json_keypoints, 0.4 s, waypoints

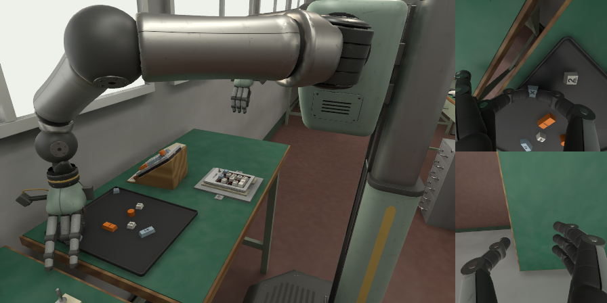R 415 -333 172, -1 0 -100, 1 100 0, 72, tips 0 -45 145, 23 44 147, 0 44 147, -23 44 147. L 563 419 12, -5 7 -100, 55 -83 -9, 9, tips 0 16 129, 23 -96 134, 0 -10 131, -23 -96 135. Base. Camera 51 759 479, 33 -85 -41, -93 -38 3
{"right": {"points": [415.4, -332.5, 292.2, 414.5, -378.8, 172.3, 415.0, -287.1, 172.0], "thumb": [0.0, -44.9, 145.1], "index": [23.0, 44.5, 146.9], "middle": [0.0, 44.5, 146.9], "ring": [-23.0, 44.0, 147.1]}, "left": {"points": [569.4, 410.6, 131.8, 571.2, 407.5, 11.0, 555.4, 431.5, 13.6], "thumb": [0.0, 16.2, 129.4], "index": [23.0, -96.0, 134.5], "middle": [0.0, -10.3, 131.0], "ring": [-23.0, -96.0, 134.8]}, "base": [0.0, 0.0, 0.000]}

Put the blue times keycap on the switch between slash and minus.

{"right": {"points": [415.2, -332.5, 292.3, 414.3, -378.7, 172.5, 414.8, -287.0, 172.2], "thumb": [0.0, -45.3, 145.1], "index": [23.0, 44.4, 146.8], "middle": [0.0, 44.5, 146.4], "ring": [-23.0, 44.6, 147.8]}, "left": {"points": [524.6, 366.0, 169.1, 524.1, 367.6, 48.7, 514.5, 385.1, 50.6], "thumb": [0.0, 11.9, 127.5], "index": [23.0, -85.4, 141.4], "middle": [0.0, -3.3, 127.0], "ring": [-23.0, -89.0, 139.8]}, "base": [0.0, 0.1, 0.000]}
